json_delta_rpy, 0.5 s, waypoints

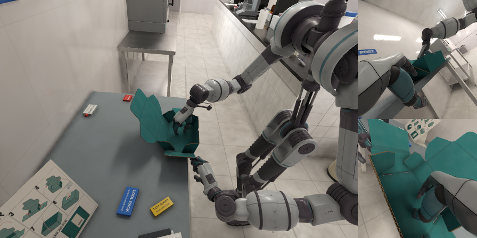R 540 -38 802, 0 0 -100, 84 55 0, 19, tips 22 29 152, 23 83 153, 9 54 84. L 469 204 785, 42 -68 -61, -28 54 -79, 51, tips 21 -7 154, 21 -103 155, 9 -54 93. Base. Camera 605 800 1575, -4 -78 -63, -100 -1 8

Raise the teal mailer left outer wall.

{"right": {"position": {"x": 0.0, "y": -0.7, "z": -6.8}, "rotation": {"roll": 0.0, "pitch": -0.1, "yaw": -0.1}, "grip": 0.22, "thumb": {"thumb_x": -0.1, "thumb_y": -4.2, "thumb_z": 1.4}, "index": {"index_x": -1.1, "index_y": 7.1, "index_z": 1.0}, "middle": {"middle_x": 0.0, "middle_y": 0.7, "middle_z": 3.8}}, "left": {"position": {"x": 16.0, "y": -13.3, "z": 53.2}, "rotation": {"roll": 13.8, "pitch": 3.8, "yaw": -15.9}, "grip": 0.22, "thumb": {"thumb_x": 0.0, "thumb_y": -19.4, "thumb_z": 0.0}, "index": {"index_x": 0.2, "index_y": 14.6, "index_z": 0.0}, "middle": {"middle_x": -0.3, "middle_y": 0.3, "middle_z": -0.2}}, "base": {"forward": -0.2, "left": 0.0, "turn_left": 0.0}}
